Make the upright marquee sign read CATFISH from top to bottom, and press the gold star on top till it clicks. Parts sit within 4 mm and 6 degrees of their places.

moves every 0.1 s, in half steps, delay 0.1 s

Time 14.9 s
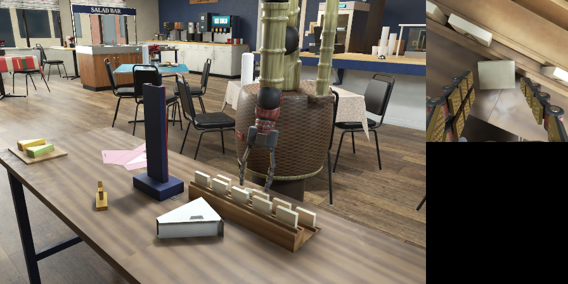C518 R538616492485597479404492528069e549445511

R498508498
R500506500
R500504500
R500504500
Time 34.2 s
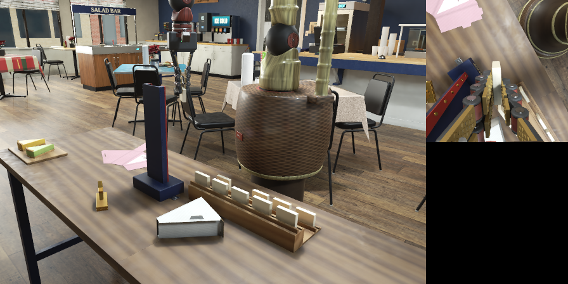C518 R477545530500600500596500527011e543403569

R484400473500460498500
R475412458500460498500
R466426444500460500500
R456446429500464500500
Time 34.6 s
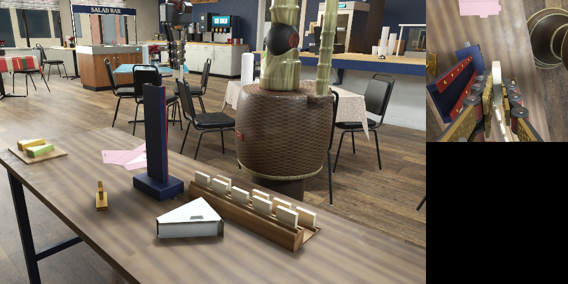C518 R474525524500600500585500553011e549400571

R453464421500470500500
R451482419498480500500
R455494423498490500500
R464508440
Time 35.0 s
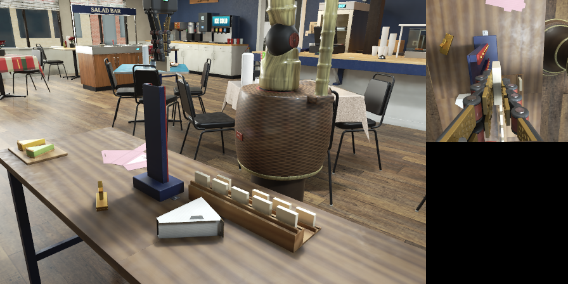C518 R463517506500600501571499570011e541402563

R475520456
R487526479498500502500
R494522494
R500512500
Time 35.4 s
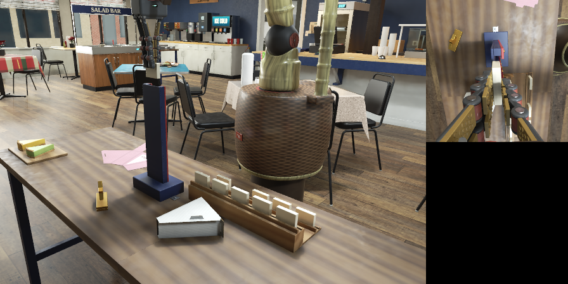C518 R458522497500600501570499571011e533407556

hold
hold
hold
R502498506
R501500510
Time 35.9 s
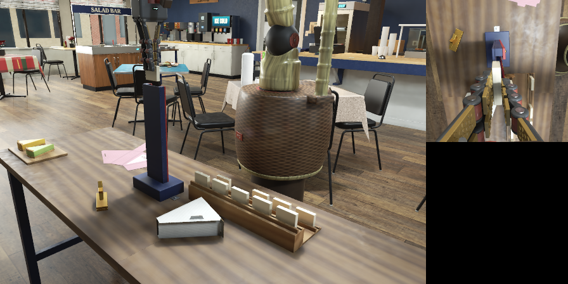C518 R458523497500600500571500571011e533407555

R503504512
R503506508
R502508504
R502508502
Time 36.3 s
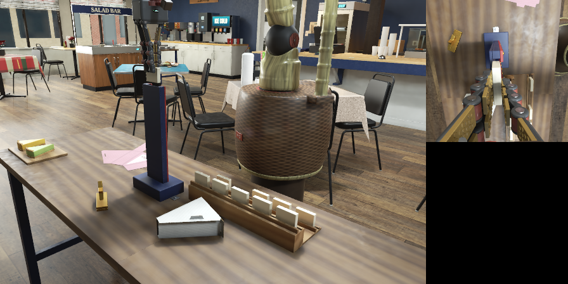C518 R458525498500600500571500571011e533407556

R502508504
R502508504
R502508504
R502508502
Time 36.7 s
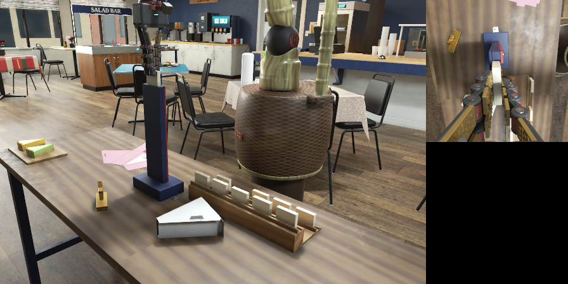C518 R458527498500600500571500571011e532408555

R502508502
R502508502
R502508504
R502508504
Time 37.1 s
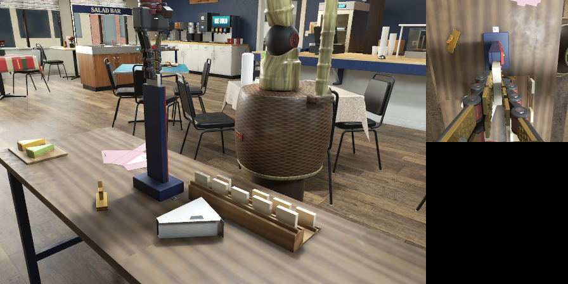C518 R458530498500600500571500571011e531408554

R502506504
hold
hold
hold
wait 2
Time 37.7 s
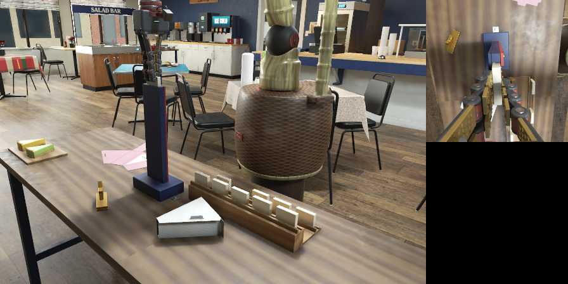C518 R458531498500600500571500571011e531409554

hold
hold
R502496504500500500510
R502496504500500500508
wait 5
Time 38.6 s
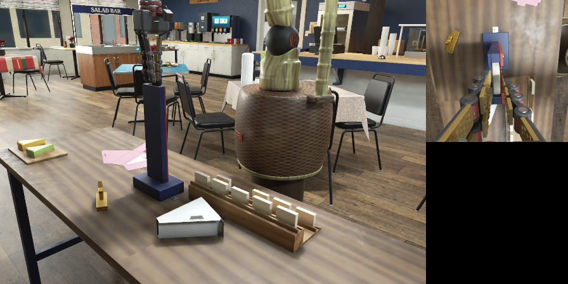C518 R458531498500600500571500571019e531409554

hold
R504488500500500500507
R510472499
R525466492
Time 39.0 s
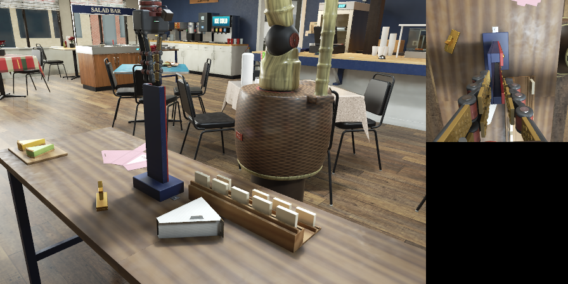C518 R458531498500600501571500571019e531409554

R547476481
R572488467
R589498458
R597506452
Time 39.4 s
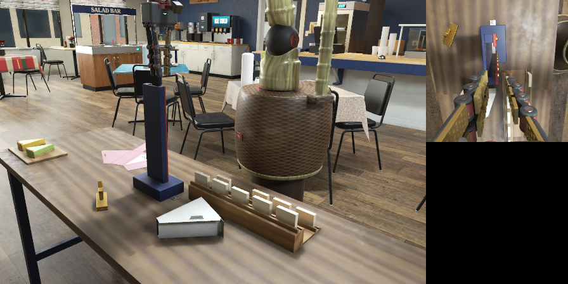C518 R465526495500600500571500571026e537406555

R599514452
R599524454
R595534456
R593544458
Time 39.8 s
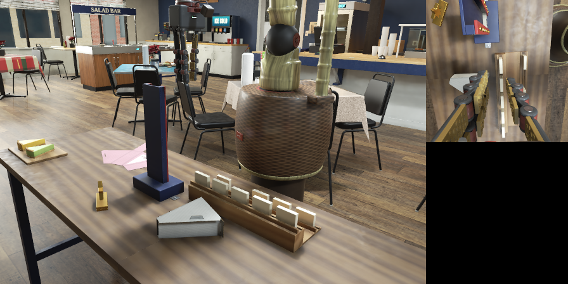C518 R487529483499600501571500571026e545405553

R589552458
R587560459
R585564459
R583564461
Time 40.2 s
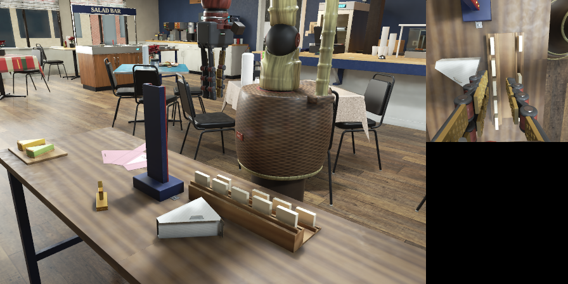C518 R506540474500600501571500571026e548407546

R583562461e510522443
R583564461e512526437
R583564461
R583568461
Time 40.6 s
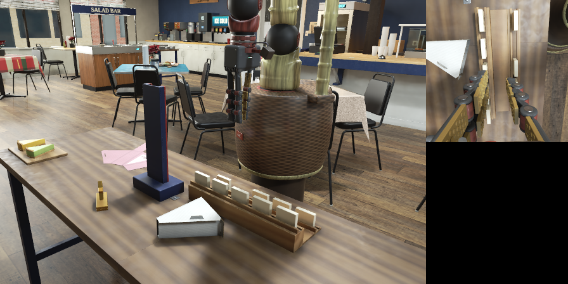C518 R523554465500600501571500571026e551411535

R583566461
R583564459
R583564461
R583564461
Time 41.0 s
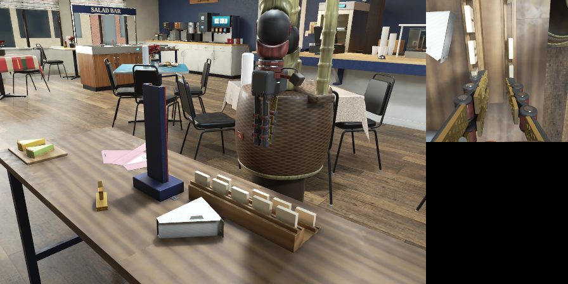C518 R540568457500600501571499571026e556419523

R583566461
R577570461
R568580466
R554582475
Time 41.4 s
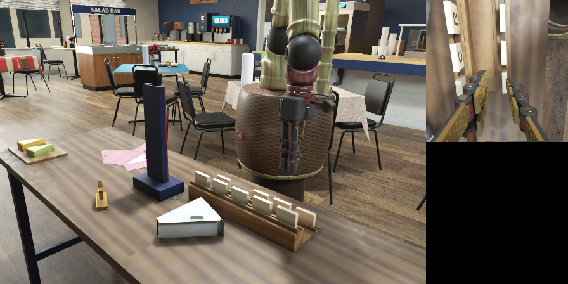C518 R555580450500600501571499571026e564429511

R537580484
R521564491
R508548499
R502526500
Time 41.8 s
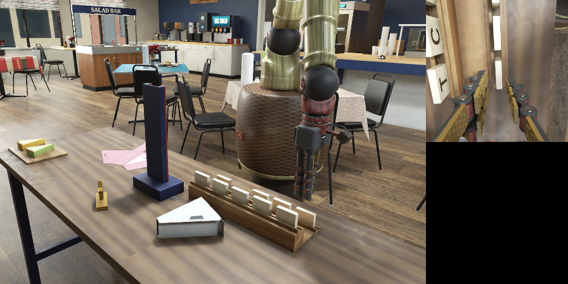C518 R566599444500600501570499571026e568440501

R500510502
hold
hold
hold
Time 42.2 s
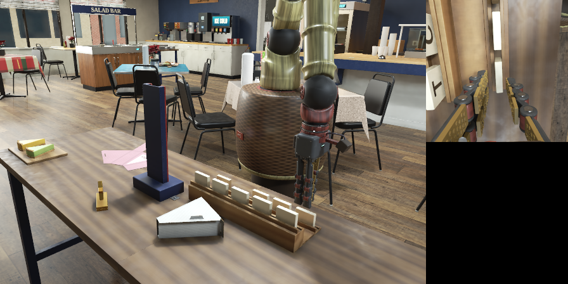C518 R566603444500600500571499571026e568443499

R504510502
R506524504
R506536506
R504536502498500500488
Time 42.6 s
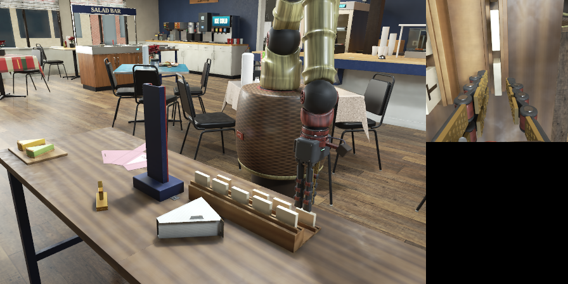C518 R567606444500600501571499571026e568445497

R502532504
R502522504
R500510502
Re503510484
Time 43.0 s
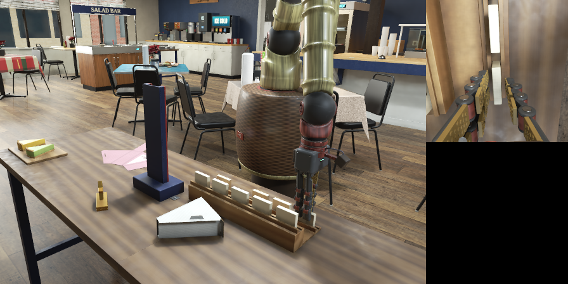C518 R567613445501600500571500571021e568450494

hold
R502496502500500502486
hold
R502496504500500500500
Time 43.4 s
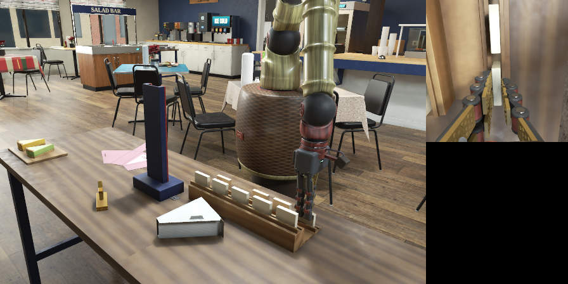C518 R567613444500600500571500571012e568451494

hold
hold
hold
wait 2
R502476502
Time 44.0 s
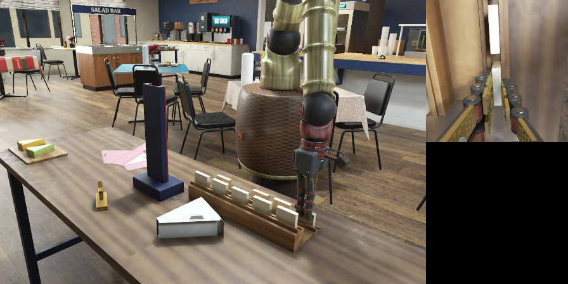C518 R567613445500600500571500571011e568451494

R500454502
R496424504
R487408509
R471398518
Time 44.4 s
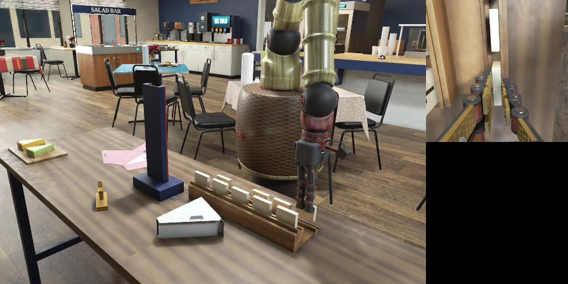C518 R566605445500600500571500571011e568444498

R452400527
R438408532
R430416536
R425422539
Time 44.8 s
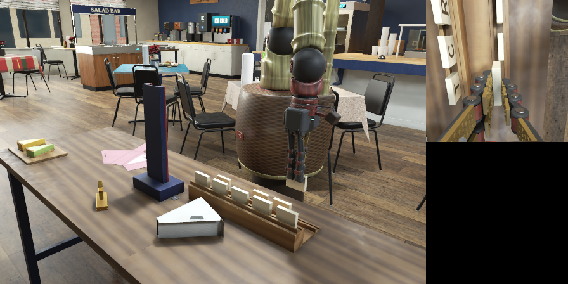C518 R557585449500600499571500571011e563430510

R423424541
R423424541
R423422541
R423420541
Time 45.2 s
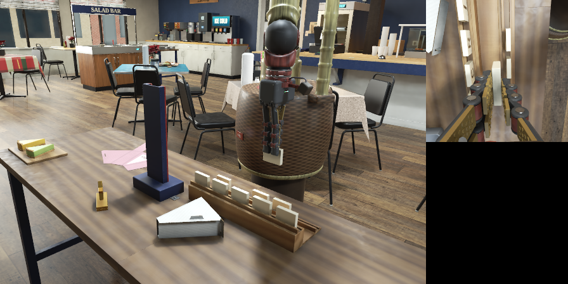C518 R542570457501600499571500571011e556419523

R423422541
R423422541
R421422541
R421422541
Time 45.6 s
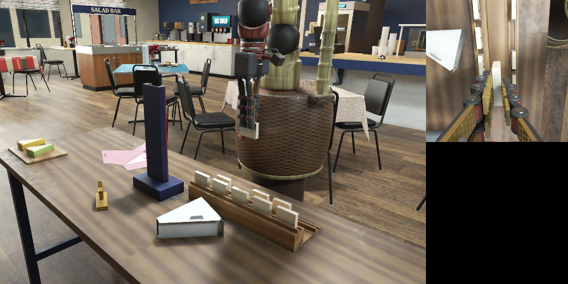C518 R526554465501600499571500571011e552411536

R423422541
R423422541
R423422541
R421424541
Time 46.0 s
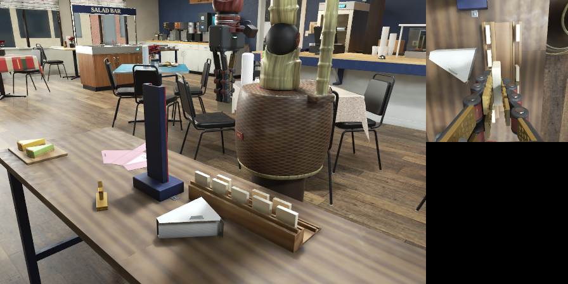C518 R510539473500600499571500571011e550406547

R417428543
R413438545
R409448548
R403460550
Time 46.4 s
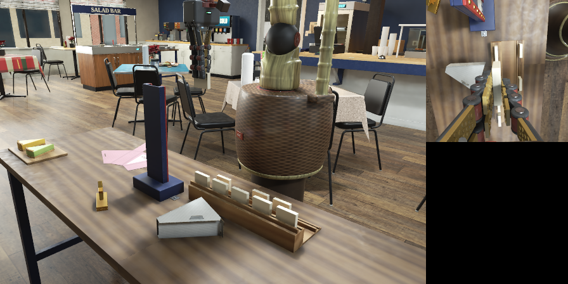C518 R493525481500600499571500571011e548403555

R400470552
R400482554
R404492552
R421506545
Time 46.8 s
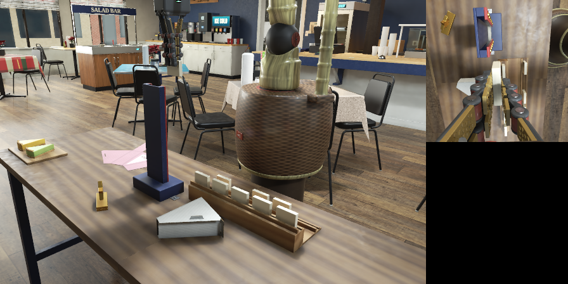C518 R472518491501600500571500571011e541404557

R440518534
R465526520
R485526509
R498516504
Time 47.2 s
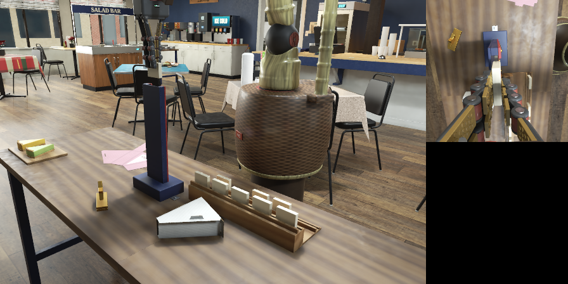C518 R459522498501600500571500571011e534406556

R502504504
hold
hold
hold
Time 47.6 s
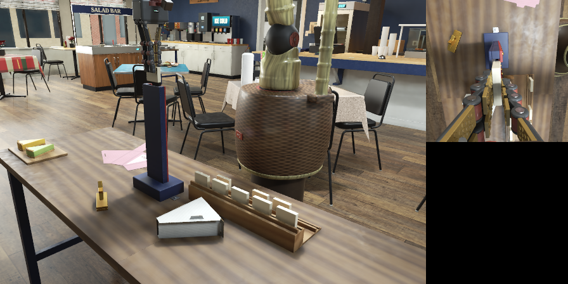C518 R458524498500600500571500571011e533407556

R502500502
R502504502
R502508502
R502508502
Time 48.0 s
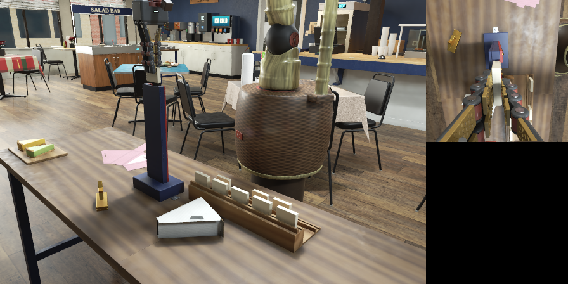C518 R458525498500600500571500571011e533407556

R502508502
R502508504
R502508504
R502508504
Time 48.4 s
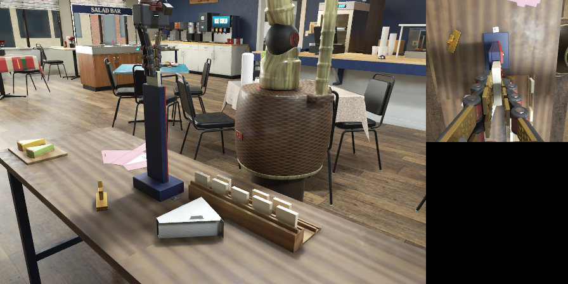C518 R458527498500600500571500571011e532408555

R502508502
R502508502
R502508504
R502506504
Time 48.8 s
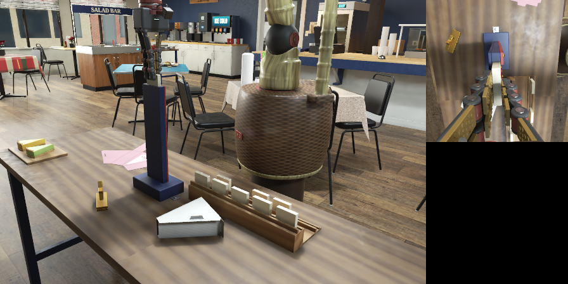C518 R458530498500600500570500571011e531408554

hold
hold
hold
R502498504500502500510
R502498504500502500508
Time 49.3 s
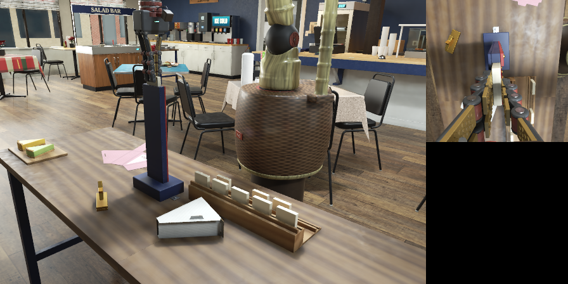C518 R458531498500600500571500571011e531409554

hold
hold
hold
hold
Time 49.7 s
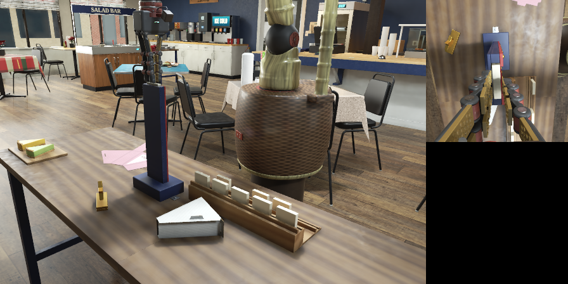C518 R458532499500600500571500570015e531409554

R504488500500500500507
R508472497
R521464489
R539472478
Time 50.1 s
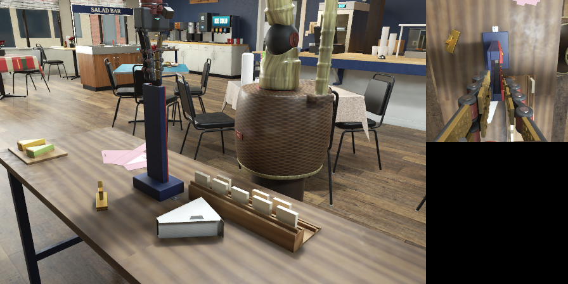C518 R459528498500600500571500570019e532408554

R562486466
R579498453
R590510446
R590524446
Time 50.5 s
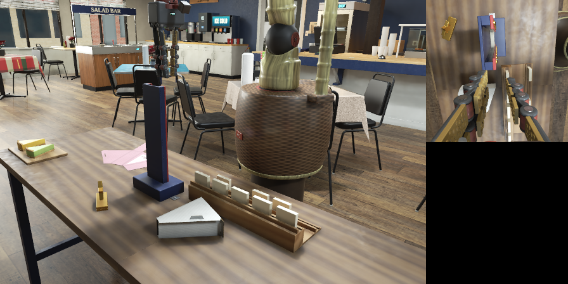C518 R472527489499600500571500570027e538406554

R585542451
R579558457
R569572460
R558584468
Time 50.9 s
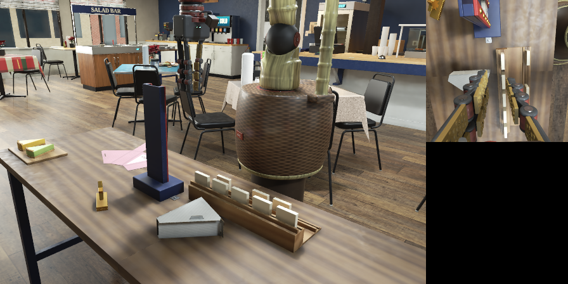C518 R488535480499600501571500570027e542407549

R550592471
R546596475
R544598477
R541598479
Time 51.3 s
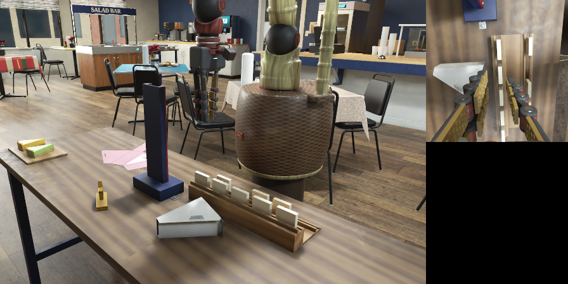C518 R500556472500600501571500570026e541413538

R539600480498498500500
R533600482
R525596488
R516586493
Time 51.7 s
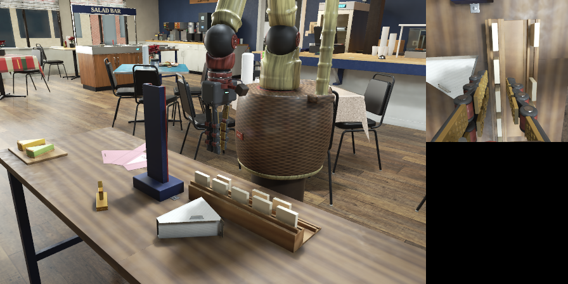C518 R508577467500600501570499571026e538423525

R510568499
R504546502
R502524502
R500508502
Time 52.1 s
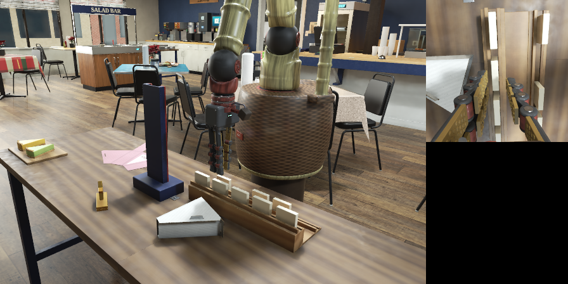C518 R509591467500600501570500571026e536432517

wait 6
R500496502
hold
hold
hold
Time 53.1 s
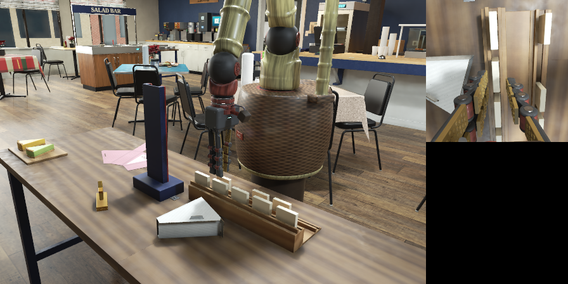C518 R509591466500600500570500571027e535433517

R500510502
R500526500
R500538502
R500540502500500500488
R502532504
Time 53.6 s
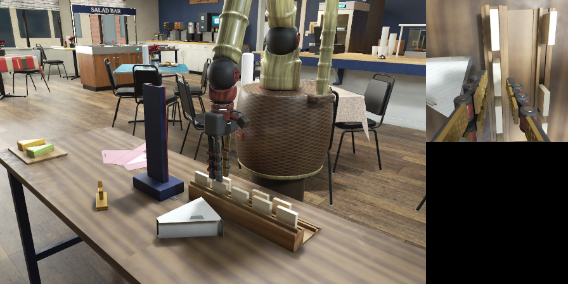C518 R509596466500600500570500571027e534437514

R502524504
R502510502
hold
hold
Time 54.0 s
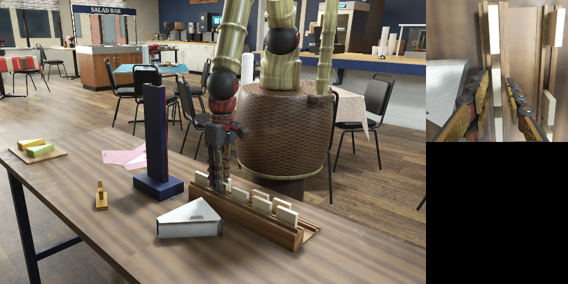C518 R509602466500600500570500571021e532441511

R500496502500500500486
hold
Re491498487
hold
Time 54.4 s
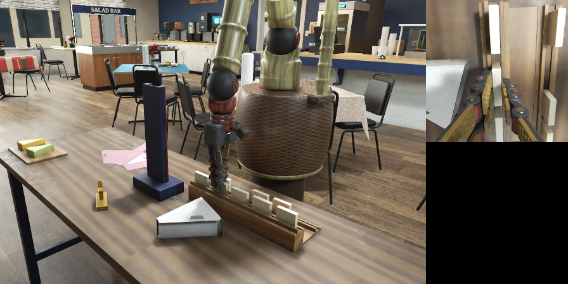C518 R509602466500600500570500571012e532441511

hold
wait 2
R502496504
hold
hold
